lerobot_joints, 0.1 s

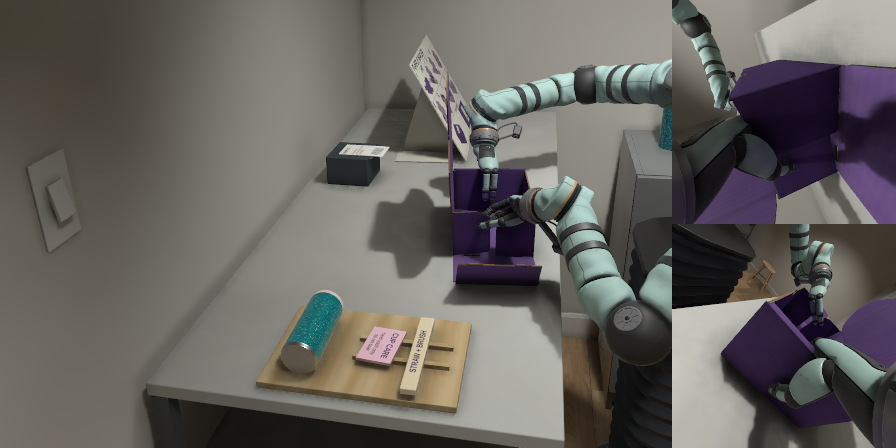R joints 59 66 -52 96 137 -77 -41, 478 -195 36, 0 7 -100, -8 99 7, 5, tips 13 30 104, 17 47 104, 3 48 103. L joints 41 40 -45 129 34 -63 -10, 478 28 69, 84 -4 -54, 0 100 -7, 1, tips 9 -34 104, 18 -48 106, 4 -48 106. Torso joints 222. Base. Camera 435 1306 666, 23 -88 -42, -97 -23 -5
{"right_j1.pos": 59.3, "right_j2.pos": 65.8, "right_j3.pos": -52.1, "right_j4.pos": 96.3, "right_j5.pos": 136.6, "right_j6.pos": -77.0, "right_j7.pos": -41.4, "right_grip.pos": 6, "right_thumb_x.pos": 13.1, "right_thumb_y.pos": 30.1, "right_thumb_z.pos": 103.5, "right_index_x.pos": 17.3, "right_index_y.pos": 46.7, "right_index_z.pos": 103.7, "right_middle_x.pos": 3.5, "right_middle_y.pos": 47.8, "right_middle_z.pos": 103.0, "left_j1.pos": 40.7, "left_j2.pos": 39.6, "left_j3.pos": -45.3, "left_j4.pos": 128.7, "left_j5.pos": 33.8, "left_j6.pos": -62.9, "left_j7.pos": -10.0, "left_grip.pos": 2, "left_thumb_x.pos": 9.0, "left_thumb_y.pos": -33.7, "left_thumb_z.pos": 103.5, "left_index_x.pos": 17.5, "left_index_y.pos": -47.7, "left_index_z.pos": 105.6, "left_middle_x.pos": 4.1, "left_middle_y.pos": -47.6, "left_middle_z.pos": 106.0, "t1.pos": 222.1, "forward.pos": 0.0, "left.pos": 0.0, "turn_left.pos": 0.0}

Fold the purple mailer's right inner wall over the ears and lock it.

{"right_j1.pos": 58.7, "right_j2.pos": 65.9, "right_j3.pos": -51.6, "right_j4.pos": 96.3, "right_j5.pos": 137.4, "right_j6.pos": -76.7, "right_j7.pos": -42.2, "right_grip.pos": 0, "right_thumb_x.pos": 15.2, "right_thumb_y.pos": 53.9, "right_thumb_z.pos": 92.5, "right_index_x.pos": 16.9, "right_index_y.pos": 34.2, "right_index_z.pos": 97.9, "right_middle_x.pos": 3.5, "right_middle_y.pos": 43.2, "right_middle_z.pos": 101.0, "left_j1.pos": 41.1, "left_j2.pos": 39.5, "left_j3.pos": -45.1, "left_j4.pos": 129.6, "left_j5.pos": 34.3, "left_j6.pos": -64.2, "left_j7.pos": -9.4, "left_grip.pos": 10, "left_thumb_x.pos": 9.9, "left_thumb_y.pos": -27.7, "left_thumb_z.pos": 104.0, "left_index_x.pos": 17.5, "left_index_y.pos": -53.2, "left_index_z.pos": 105.6, "left_middle_x.pos": 4.1, "left_middle_y.pos": -53.1, "left_middle_z.pos": 105.9, "t1.pos": 222.5, "forward.pos": 0.0, "left.pos": 0.1, "turn_left.pos": 0.0}
